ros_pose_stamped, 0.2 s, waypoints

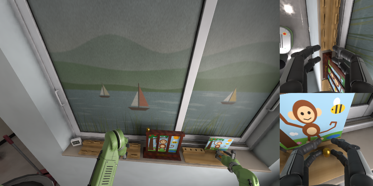R 727 -470 937, 87 -5 -50, -6 -100 0, 24, tips 19 -20 147, 18 20 147, -18 19 147, -18 -21 147. L 452 228 1110, 41 9 -91, 89 19 42, 31, tips 19 24 147, 18 -24 147, -18 -24 146, -18 24 147. Base. Camera 121 24 1701, 86 25 -45, 28 -96 0
right_pose: {position: {x: 0.7269, y: -0.4703, z: 0.9375}, orientation: {x: 0.865, y: -0.025, z: 0.500, w: 0.015}}
right_gripper: {position: 0.0236}
right_thumb: {thumb_x: 0.0186, thumb_y: -0.0197, thumb_z: 0.1470}
right_index: {index_x: 0.0184, index_y: 0.0199, index_z: 0.1468}
right_middle: {middle_x: -0.0184, middle_y: 0.0194, middle_z: 0.1469}
right_ring: {ring_x: -0.0184, ring_y: -0.0206, ring_z: 0.1468}
left_pose: {position: {x: 0.4516, y: 0.2280, z: 1.1096}, orientation: {x: 0.616, y: 0.758, z: 0.167, w: 0.136}}
left_gripper: {position: 0.0314}
left_thumb: {thumb_x: 0.0187, thumb_y: 0.0235, thumb_z: 0.1467}
left_index: {index_x: 0.0184, index_y: -0.0239, index_z: 0.1468}
left_middle: {middle_x: -0.0184, middle_y: -0.0235, middle_z: 0.1464}
left_ring: {ring_x: -0.0184, ring_y: 0.0237, ring_z: 0.1467}
base: {forward: 0.0000, left: 0.0000, turn_left: 0.000}

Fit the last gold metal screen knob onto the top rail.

right_pose: {position: {x: 0.7264, y: -0.4701, z: 0.9372}, orientation: {x: 0.865, y: -0.025, z: 0.500, w: 0.015}}
right_gripper: {position: 0.0139}
right_thumb: {thumb_x: 0.0186, thumb_y: -0.0136, thumb_z: 0.1470}
right_index: {index_x: 0.0184, index_y: 0.0149, index_z: 0.1468}
right_middle: {middle_x: -0.0184, middle_y: 0.0133, middle_z: 0.1469}
right_ring: {ring_x: -0.0184, ring_y: -0.0159, ring_z: 0.1469}
left_pose: {position: {x: 0.4514, y: 0.2280, z: 1.1097}, orientation: {x: 0.616, y: 0.758, z: 0.167, w: 0.136}}
left_gripper: {position: 0.0320}
left_thumb: {thumb_x: 0.0187, thumb_y: 0.0231, thumb_z: 0.1467}
left_index: {index_x: 0.0184, index_y: -0.0239, index_z: 0.1469}
left_middle: {middle_x: -0.0184, middle_y: -0.0236, middle_z: 0.1463}
left_ring: {ring_x: -0.0184, ring_y: 0.0236, ring_z: 0.1468}
base: {forward: -0.0001, left: 0.0000, turn_left: 0.000}
